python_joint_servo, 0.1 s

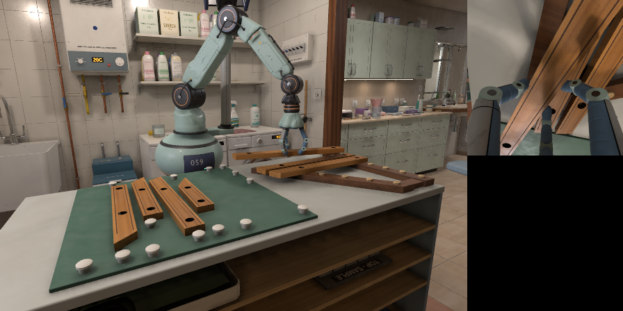R joints -35 32 107 -5 37 52, 395 277 81, 0 -1 -100, 97 -23 0, 54, tips 0 -36 148, 29 19 147, -28 20 146. Torso joints 317. Base. Camera 1226 -371 294, -88 42 -21, 44 90 -3
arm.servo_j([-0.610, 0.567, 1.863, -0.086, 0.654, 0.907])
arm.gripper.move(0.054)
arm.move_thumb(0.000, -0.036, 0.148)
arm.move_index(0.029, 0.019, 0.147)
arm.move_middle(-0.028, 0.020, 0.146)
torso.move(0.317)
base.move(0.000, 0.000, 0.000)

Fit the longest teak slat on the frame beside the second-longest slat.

arm.servo_j([-0.685, 0.609, 1.808, -0.083, 0.663, 0.831])
arm.gripper.move(0.040)
arm.move_thumb(0.000, -0.012, 0.139)
arm.move_index(0.023, 0.003, 0.143)
arm.move_middle(-0.022, 0.003, 0.142)
